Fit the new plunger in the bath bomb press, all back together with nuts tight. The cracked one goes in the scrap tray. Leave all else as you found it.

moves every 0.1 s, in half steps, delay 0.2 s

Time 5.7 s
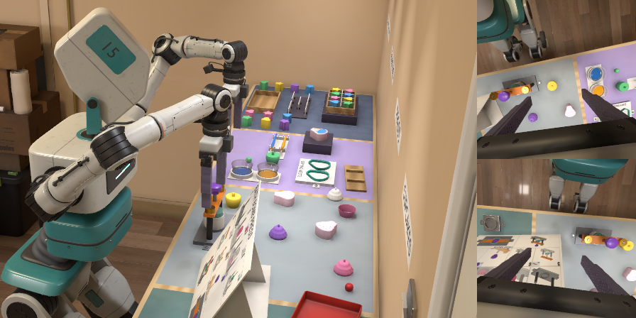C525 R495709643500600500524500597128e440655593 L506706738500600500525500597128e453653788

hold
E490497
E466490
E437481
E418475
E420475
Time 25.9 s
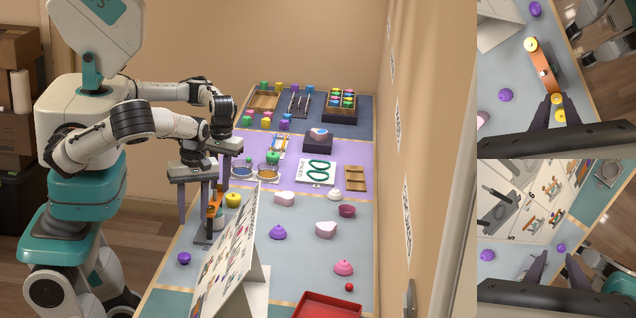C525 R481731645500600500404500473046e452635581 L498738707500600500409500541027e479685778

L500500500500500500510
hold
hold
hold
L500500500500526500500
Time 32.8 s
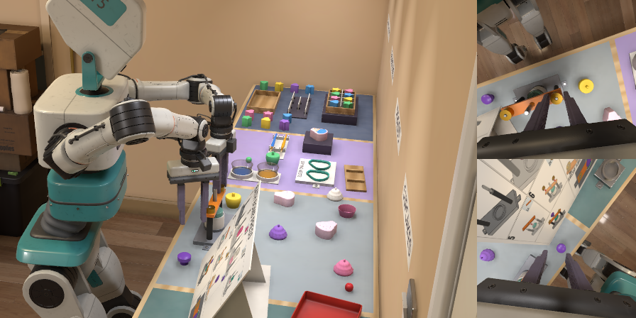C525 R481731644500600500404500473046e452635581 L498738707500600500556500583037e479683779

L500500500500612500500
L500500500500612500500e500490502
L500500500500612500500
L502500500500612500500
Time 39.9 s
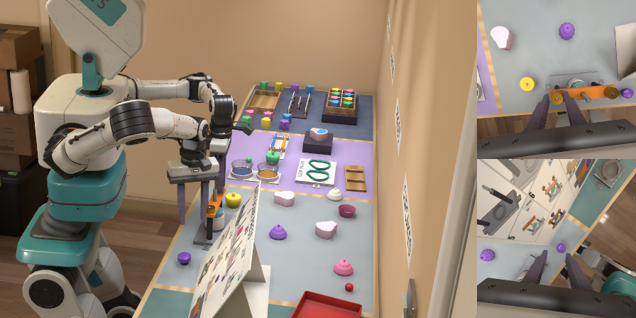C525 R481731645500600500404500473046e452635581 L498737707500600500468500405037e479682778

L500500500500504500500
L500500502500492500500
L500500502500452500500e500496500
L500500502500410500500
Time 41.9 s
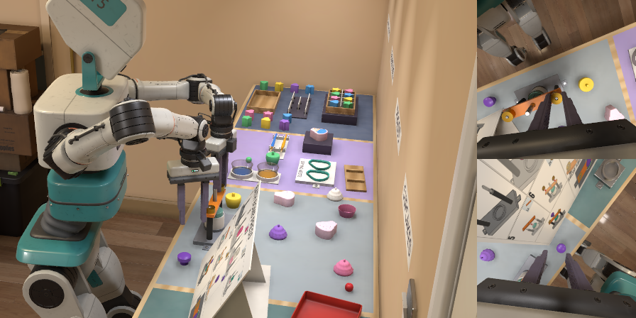C525 R481731644500600500404500473046e452635581 L498737707500600499521501598027e479683779

L500500502500388500500
L500498502500388500500
L500498502500388500500
R500500500 L500496502500386500500e500498500
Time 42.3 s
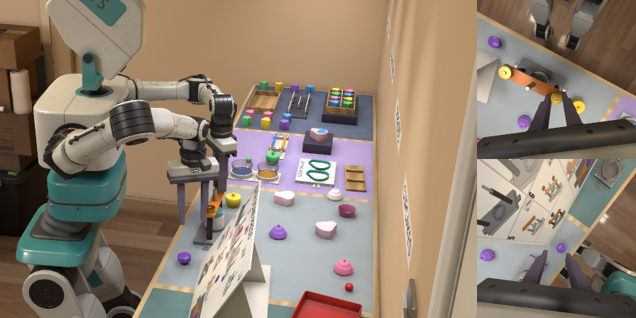C525 R481731644500600500404500473046e452635581 L498737707500600500440500580027e479684778

L500496502500386500500
L500494502500396500500
L500496500500436500500
L500498500500476500500
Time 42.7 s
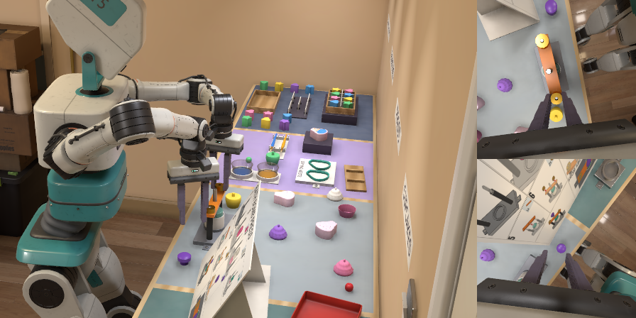C525 R481731644500600500404500473046e452635581 L498737707500600500400500509027e479684778

hold
L500500500
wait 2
L500486500
R502500502 L500470500e502466502
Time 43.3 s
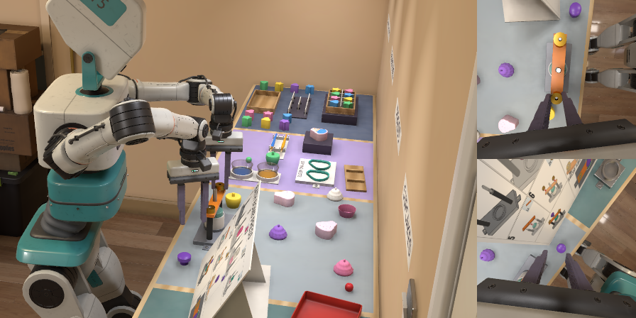C525 R481731644500600500404500473046e452635581 L498737707500600500400500498027e479684778

R504500516 L500460500e502448502
R511500534500502500500 L500456504500504500500e498446504
R524500561500504500500 L499460520500518500500e491454518
R533500585500506500500 L497474542500536500500e481478537
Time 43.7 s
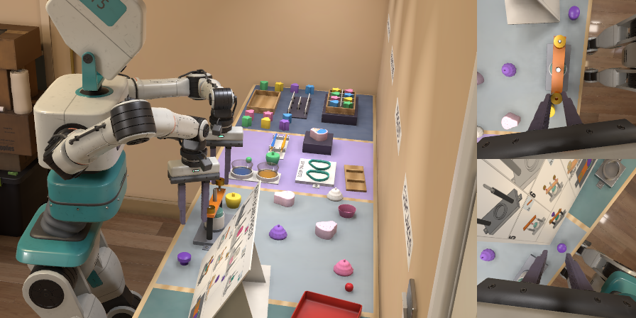C525 R482731647500600500404500473046e454634585 L498730707500600500400500499027e479675779

R535500597500506500500 L496504576500564502500e466506563
R533500593500506500500 L495532604500590502500e447526588
R526500571500506500500 L493546616500600500500e433528594
R515500546 L491548616502602500500
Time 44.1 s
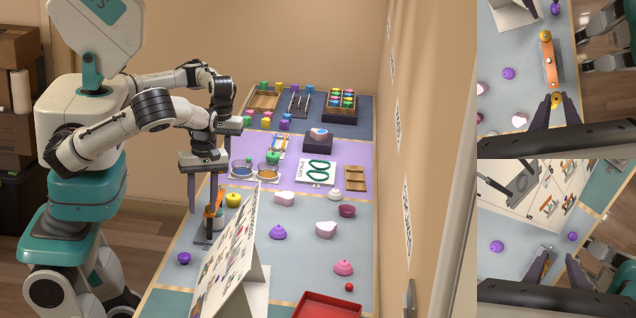C525 R488731665500600499403499477046e465633604 L498728719500600500407500536027e471675792

R507500520502502498500 L491552604502594500500
L495556588502580500500
L498562552502548500500
L501566518500518500500
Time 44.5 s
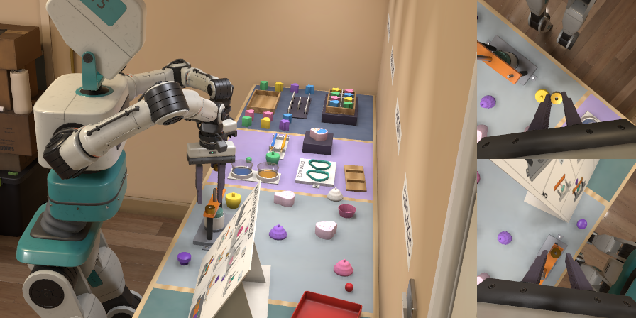C525 R491731674500600499402500480046e467634609 L496739744500600499454501589027e455680809

L500566502
L500562498
L500550498
L500538500
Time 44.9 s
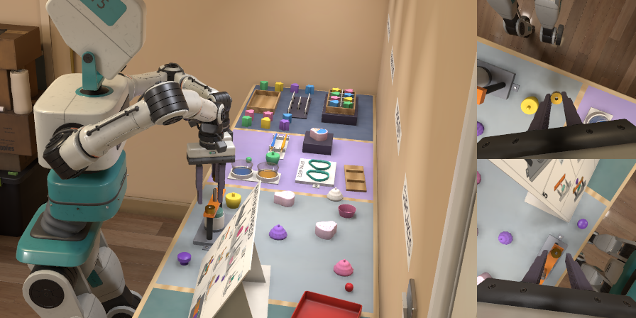C525 R491731674500600500402500480046e467634609 L496753748500600500467500594027e453686810

L500520500
hold
hold
hold
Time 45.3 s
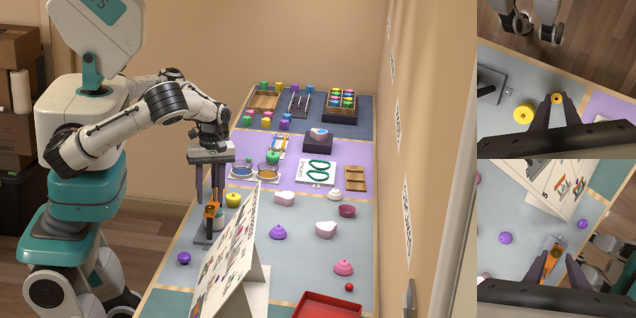C525 R491731674500600500402500480046e467634609 L496760748500600499467501594027e452688810

hold
R500510500 L500508498
R500520500 L502516498
R500526500 L502518500
R500526500 L500516500
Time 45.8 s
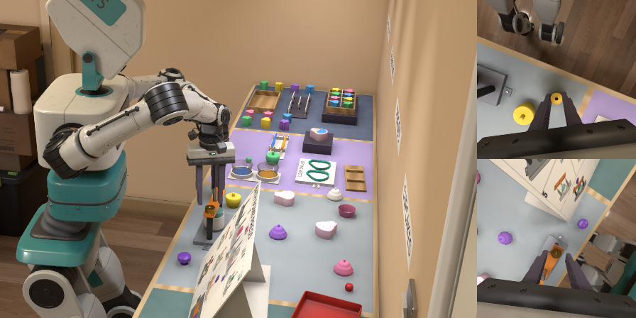C525 R491733674500600500402500480046e468635609 L496762748500600499467501594027e453688809

R500524500
R500518500500500500460 L500502500500500500519
R500508500500500500460
R500502500500500500460
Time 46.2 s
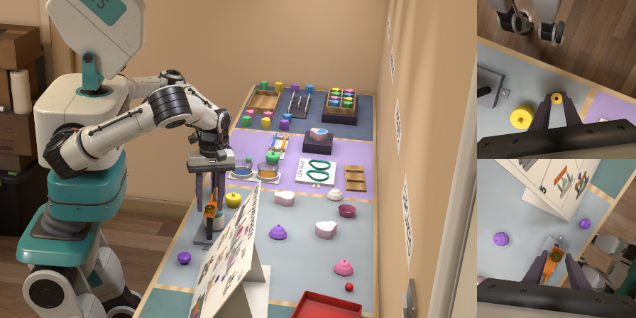C525 R491738674500600500402500480046e469637611 L496764748500600499467500594027e453689809

R500500500500500500466
hold
hold
R500500500500492500500 L500496500
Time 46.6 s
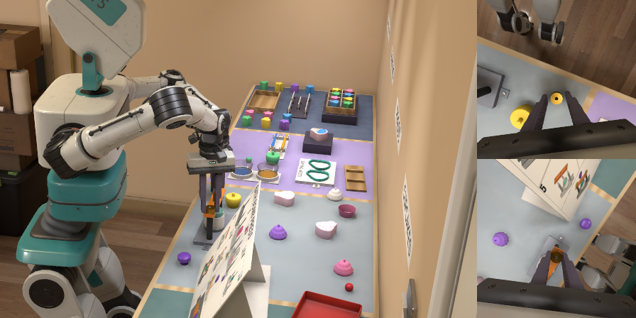C525 R492738674500600500402500480027e469637611 L496764748500600499467500594046e453689809

R500500500500450500500 L500482500
R500500500500404500500 L500464500
R500500500500386500500 L500440500
R500500500500384500500 L500422500500500500504
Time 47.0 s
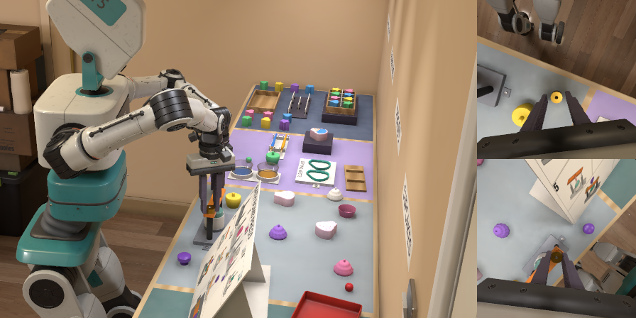C525 R492738674500600500416500446027e471640609 L496760748500600499467501594046e453688810

R500500500500384502500 L500412500500504500500
R500500500500384502500e508522490 L500414500502514500500
R500500500500384500500 L502438500502546500500
R500500500500384500500 L506466498500582500500
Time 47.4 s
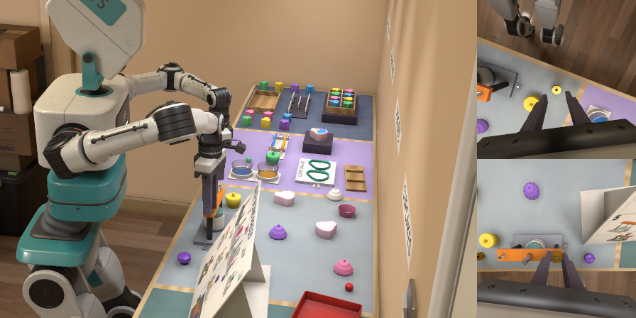C525 R492738674500600500488500401027e473646605 L496742748501600500472500596050e453682810

R500500500500384500500 L510482498500600502500
R500500502500384500500 L510486498500606502500e508490496
R500500502500384500500 L508486500500606500500
R500500502500384500500e504516498 L508486500500606498500
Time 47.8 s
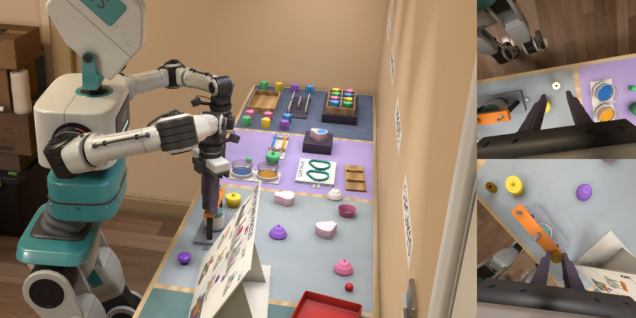C525 R492738673500600500569500428027e474651603 L498736748500600500540501592050e455680809

R500500502500384500500 L508486498500606500500
R500500502500384500500 L510486498502606500500
R500500502500384500500 L508486500502600500500
R498500502500382500500e504512500 L506488500500588500500e504490498
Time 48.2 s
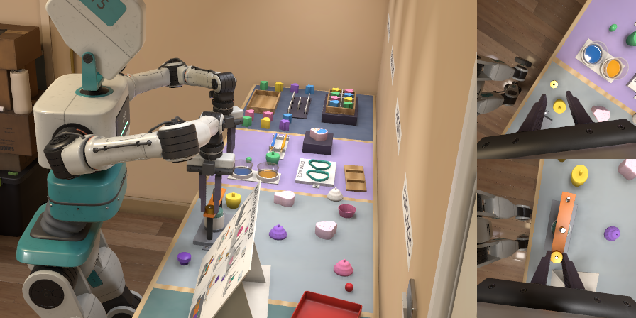C525 R492738673500600500600500508027e475655602 L500733747500600500594500534050e457679807

R498500502500382500500 L506492500500564500500
R498500502500384500500 L504496500500542500500
R498500502500384500500 L502498500500520500500
R498500502500384500500e502510500 L500498500500506498500
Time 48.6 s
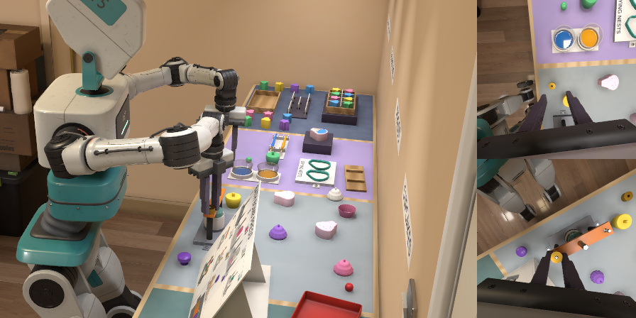C525 R492738673500600500557500582027e476659601 L501731747500600500599500484050e458678807

R498500502500384500500
R498500500500390500500
R498500500500432500500
R498500500500476500500
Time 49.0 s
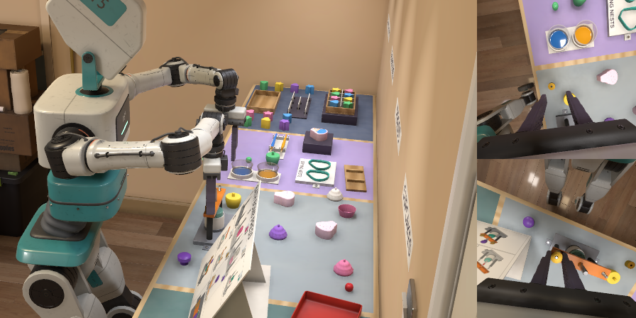C525 R492738674500600500474500597027e476662601 L501731747501600500598499481050e457678807

hold
hold
R498500500500502500510
hold
hold
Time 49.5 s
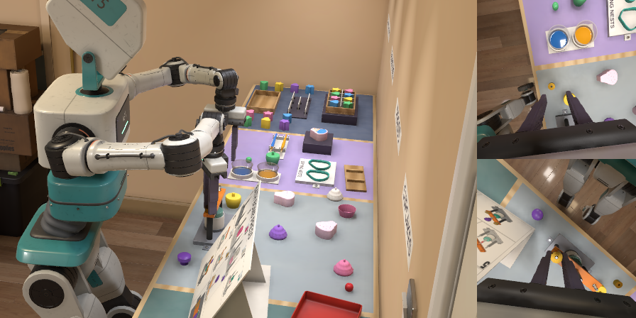C525 R492738674500600500464500593027e476662601 L501731747501600500598499481050e457678807

hold
R500500500500508500500
R500500500500548500500
R500500500500590500500e498486502
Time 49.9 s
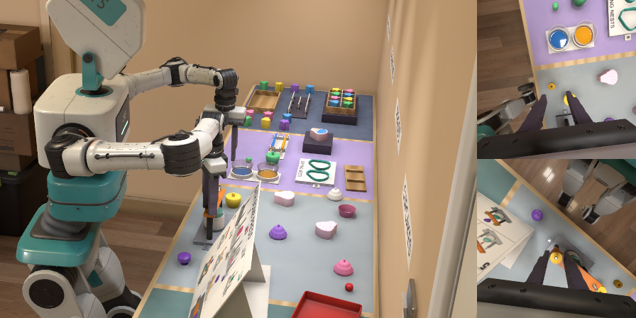C525 R492738674500600500467500594037e476662601 L501731747501600500598499481050e457678807

R500500500500608500500
R500500500500612500500
R500500500500612500500
R500500500500612500500e496480504
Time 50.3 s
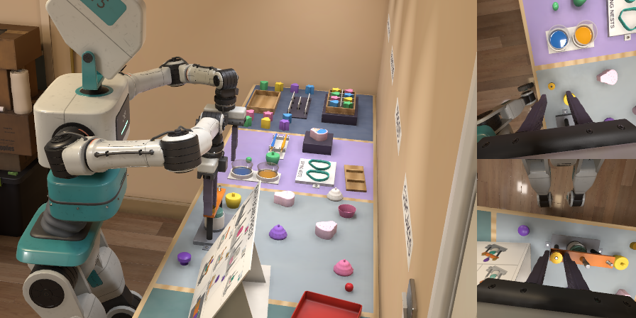C525 R492738674500600500541500591037e476660601 L501731747501600500598499481050e457678807

R500500500500614500500
R500500500500614500500
R500500500500612500500 L500500500
R500500500500612500500e496480506
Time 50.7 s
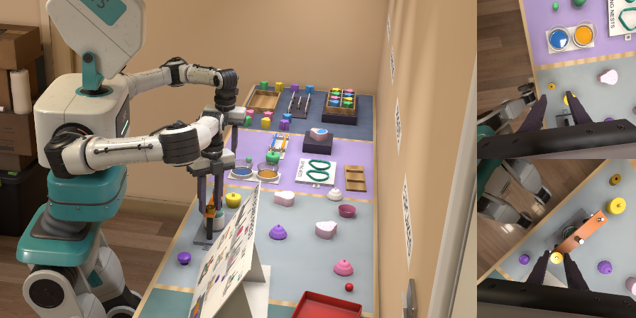C525 R491738674500600500596500529037e475656602 L501731747501600500598499481050e457678807

R500500500500612500500
R500500500500612500500
R500500500500612500500
R500500500500612500500e494478508
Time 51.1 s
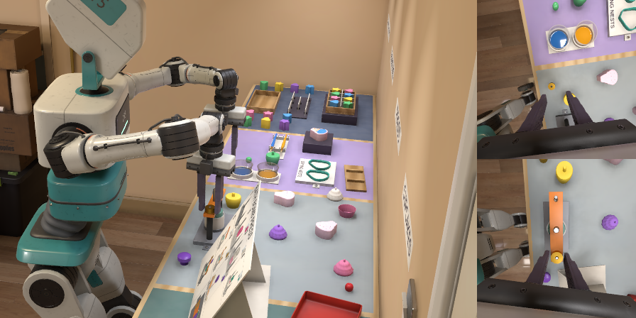C525 R492738674500600500585500447037e474652603 L501731747501600500598499481050e457678807

R500500500500612500500
R500498500500612498500
R500498500500612500500
R500500500500612500500e492474514
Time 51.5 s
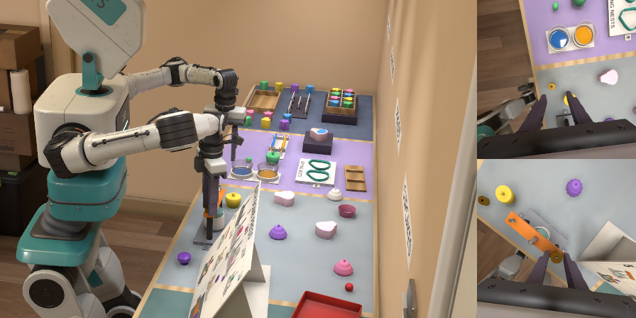C525 R492738674500600500515500401037e473647604 L501731747501600500598499481050e457678807

R500500500500614500500
R500500500500612500500
R500500500500612500500
R500500500500604500463
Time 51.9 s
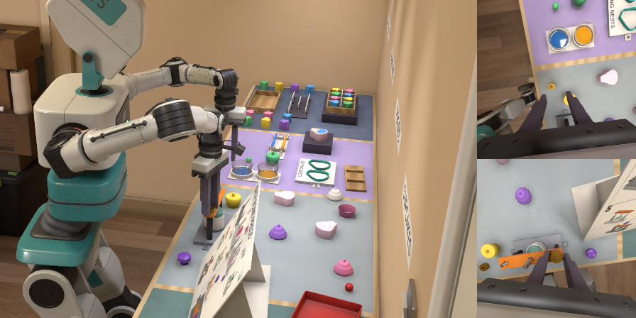C525 R492738674500600500435500424037e471642607 L501731747501600500598499481050e457678807

R500500500500564500500
R500500500500524500500
hold
hold
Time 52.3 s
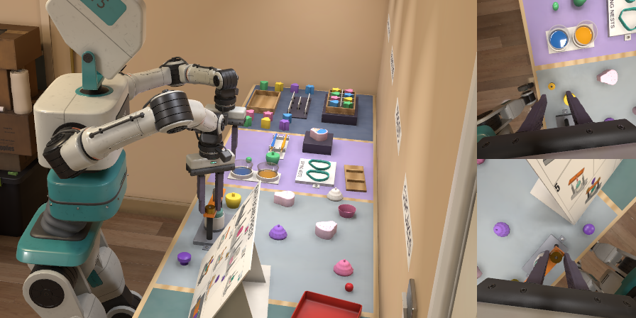C525 R492738674500600500406500465031e470639609 L501731747501600500598499481050e457678807

hold
R500500500500490502500
R500500500500452502500
R500500500500410500500e506518492
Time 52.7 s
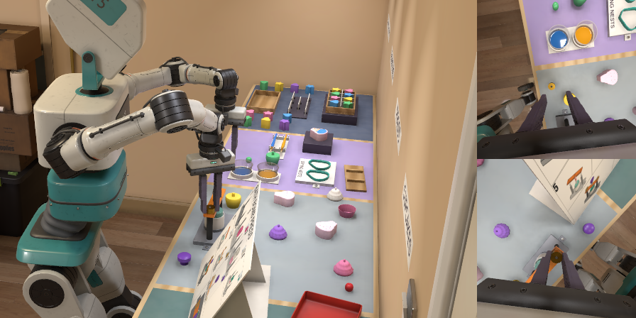C525 R492738674500600500407500462027e470639609 L501731747501600500598499481050e457678807

R500500500500392500500
R500500500500388500500
R500500500500388500500
R500500500500388500500
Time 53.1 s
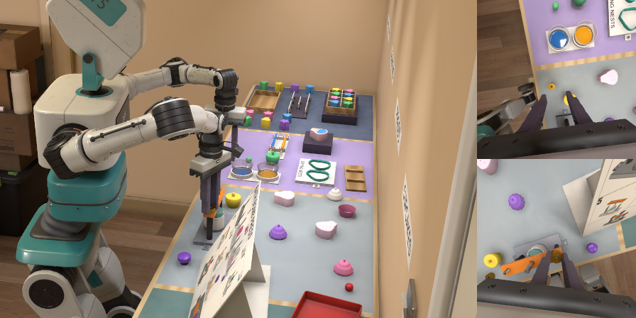C525 R492738674500600500458500409027e472644606 L501731747501600500598499481050e457678807

R500500500500386500500
R500500500500386500500e506516496
R500500500500388500500
R500500502500388500500
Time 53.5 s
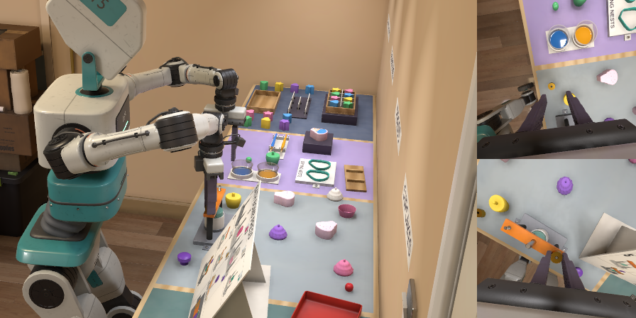C525 R492738673500600500542500409027e474649604 L501731747501600500598499481050e457678807

R500500502500388500500
R500500502500388500500
R500500502500386500500e504514496
R500500502500386500500
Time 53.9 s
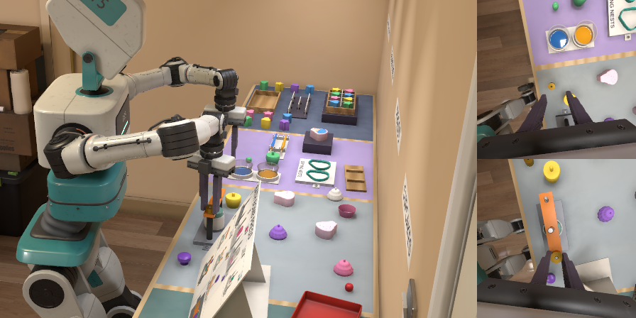C525 R492738673500600500596500471027e475654602 L501731747501600500598499481050e457678807

R500500502500388500500
R498500502500388500500
R498500502500388500500e502512496
R498500502500386500500
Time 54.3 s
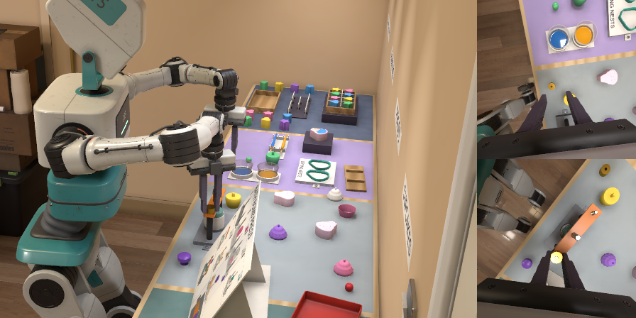C525 R492738673500600500584500554027e476658601 L501731747501600500598499481050e457678807

R498500502500386500500
R498500502500388500500
R498500502500388500500e500506496
R498500500500394500510
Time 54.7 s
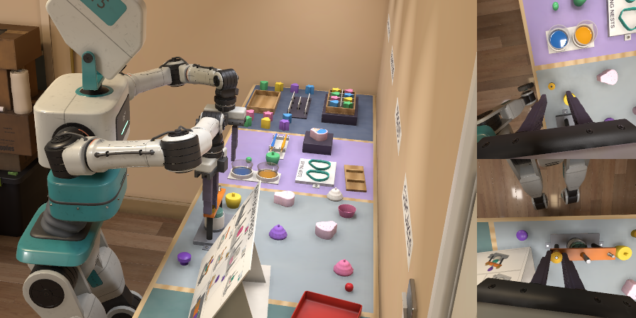C525 R492738674500600500515500599027e476661601 L501731747501600500598499481050e457678807

R498500500500434500500
hold
R500500500500496500500
R500500500500508500500
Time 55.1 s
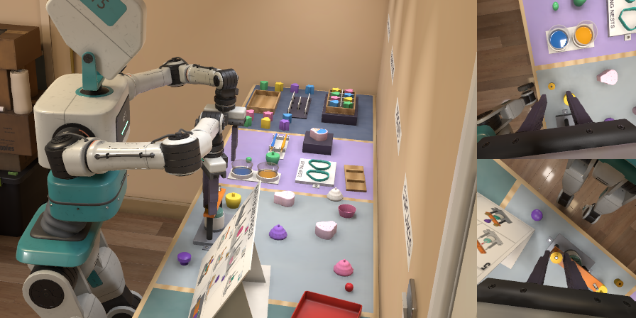C525 R492738674500600500465500594037e476662601 L501731747501600500598499481050e457678807

R500500500500548500500
R500500500500590500500
R500500500500610500500e498486502
R500500500500612500500
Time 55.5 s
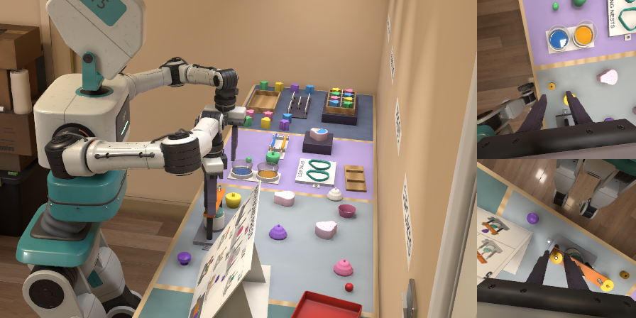C525 R492738674500600500499500600037e476661601 L501731747501600500598499481050e457678807

R500500502500612500500
R500500500500612500500e496482502
R500500500500612500500
R500498500502614500500
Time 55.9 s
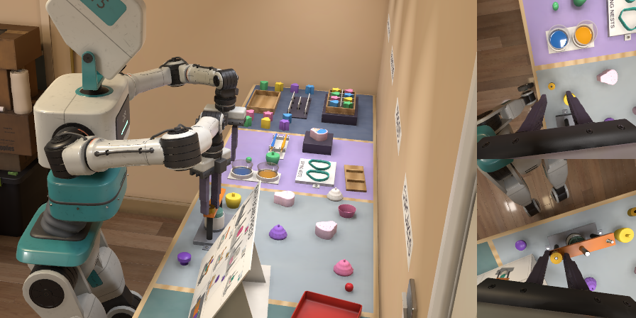C525 R492738674500600499575501566037e476658602 L501731747501600500598499481050e457678807

R500500500500614500500
R500500500500612500500e496480504
R500500500500612498500
R500500500500612500500
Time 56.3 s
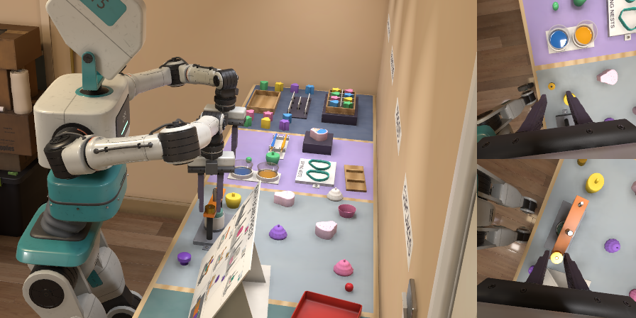C525 R492738674500600500599500487037e475654602 L501731747501600500598499481050e457678807

R500500500500612500500
R500500500500612500500e494478508
R500500500500612500500
R500498500500612500500
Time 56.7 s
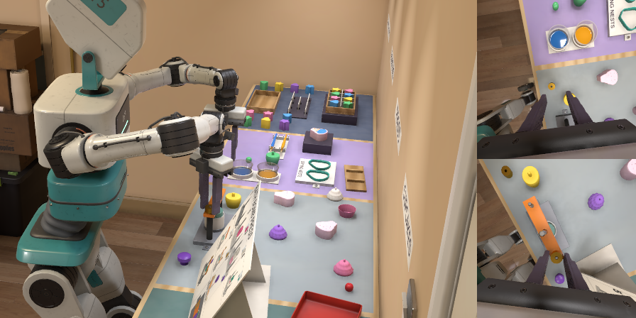C525 R492738674500600500555500416037e474650604 L501731747501600500598499481050e457678807

R500500500500612500500
R500500500500612500500e492474512
R500500500500612500500
R500500500500612500500
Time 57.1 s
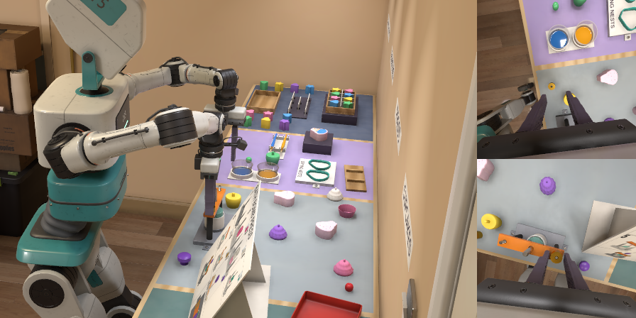C525 R492738674500600500473500404037e472645605 L501731747501600500598499481050e457678807

R500500500500614500500
R500500500498606500463
R500500500498564500500
R500500500500522500500
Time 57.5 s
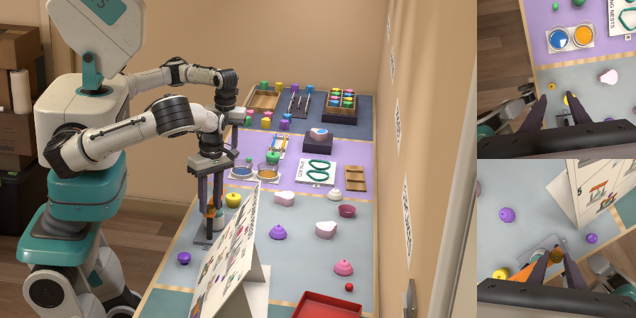C525 R492738674500600500410500456037e471640608 L501731747501600500598499481050e457678807

R500500500
hold
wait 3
R500500500500452500500
R500500500500404500500
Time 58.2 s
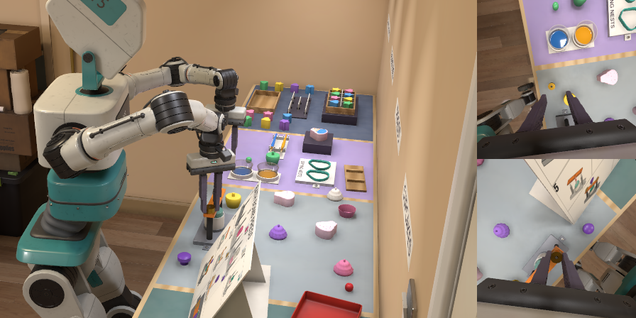C525 R492738674500600500406500465027e470639609 L501731747501600500598499481050e457678807

R500500500500388500500e508522488
R500500500500388500500
R500500500500388500500
R500500500500388500500
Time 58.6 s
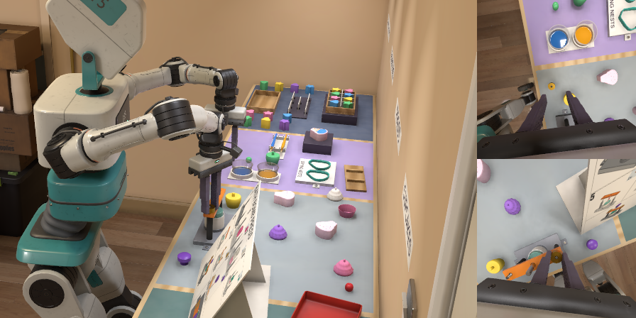C525 R492738674500600500449500414027e472644606 L501731747501600500598499481050e457678807

R500500500500388500500
R500500500500388500500e506520496
R500500500500388500500
R500500502500388500500
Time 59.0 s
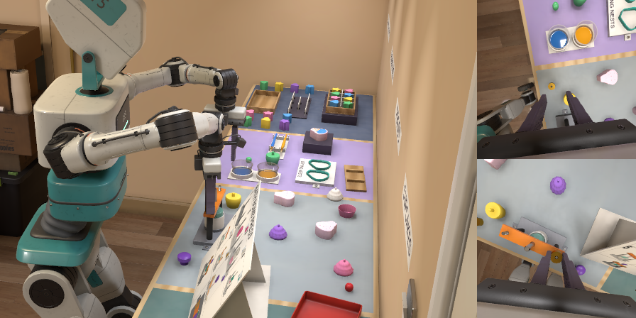C525 R492738673500600500531500405027e474649604 L501731747501600500598499481050e457678807

R500500502500386500500
R500500502500386500500e504514498
R500500502500388500500
R500500502500388500500
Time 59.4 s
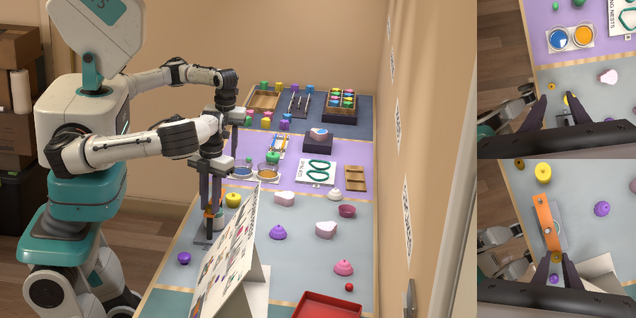C525 R492738673500600500592500462027e475654602 L501731747501600500598499481050e457678807

R500500502500388500500
R498500502500388500500
R498500502500386500500e502510500
R498500502500386500500
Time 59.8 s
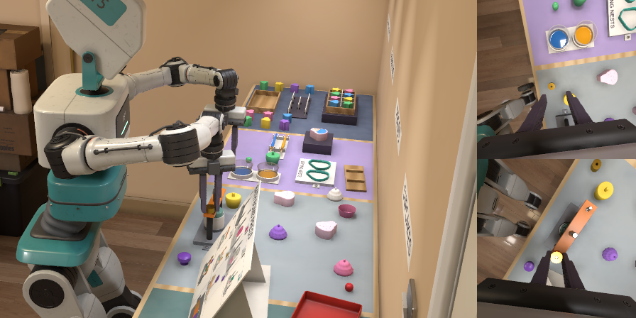C525 R492738673500600500590500544027e476658601 L501731747501600500598499481050e457678807

R498500502500388500500
R498500502500388500500
R498500502500386500500e502508500
R498500500500394500510
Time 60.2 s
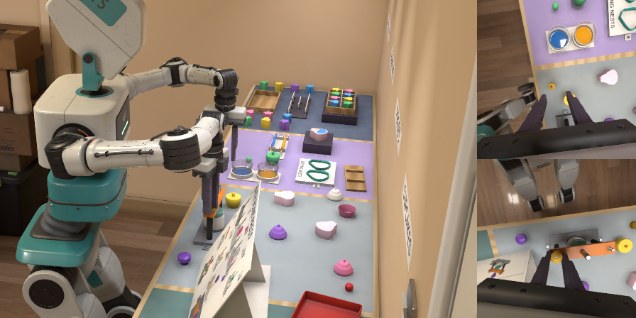C525 R492738673500600500525500597027e476661600 L501731747501600500598499481050e457678807

R498500500500434500500
hold
hold
R500500500500508500500
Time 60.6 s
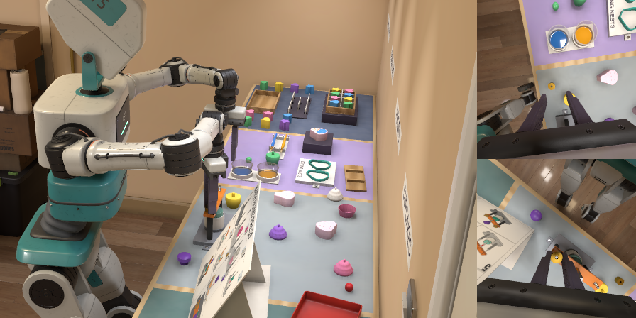C525 R492738674500600500465500594037e476662600 L501731747501600500598499481050e457678807

R500500500500548500500
R500500500500590500500
R500500500500608500500
R500500500500612500500e498482506
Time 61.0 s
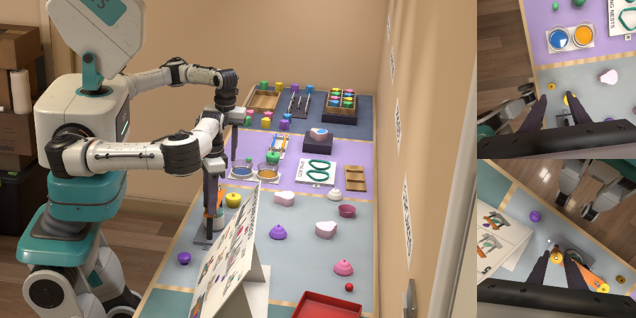C525 R492738674500600500489500599037e476661600 L501731747501600500598499481050e457678807

R500500500500614500500
R500500500500614500500
R500500500500612500500
R500500500500612500500e496482504
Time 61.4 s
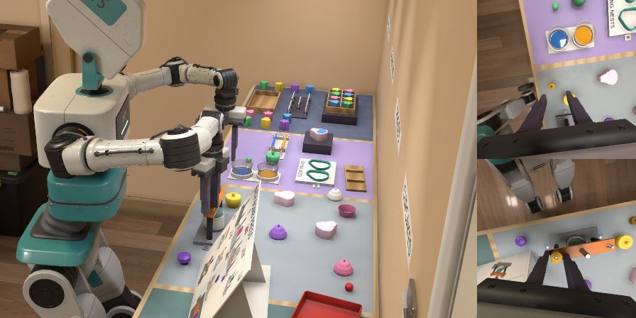C525 R492738674500600500568500574037e476658601 L501731747501600500598499481050e457678807

R500500500500612500500
R500500500500612500500
R500500500500612500500e496482504
R500500500500612500500
